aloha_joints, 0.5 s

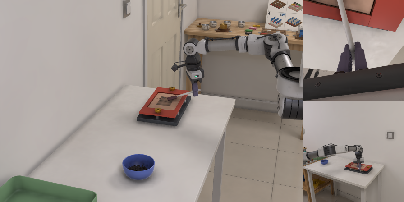R joints 80 106 -103 80 104 -86 -30, 669 -402 70, -9 -6 -99, 46 -89 1, 7. Torso joints 572. Base. Camera 276 1358 825, 30 -86 -41, -95 -33 0
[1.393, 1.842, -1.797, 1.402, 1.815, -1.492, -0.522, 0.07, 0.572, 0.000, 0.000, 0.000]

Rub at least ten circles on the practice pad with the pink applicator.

[1.400, 1.860, -1.783, 1.528, 1.813, -1.507, -0.405, 0.00, 0.573, 0.000, 0.000, 0.000]
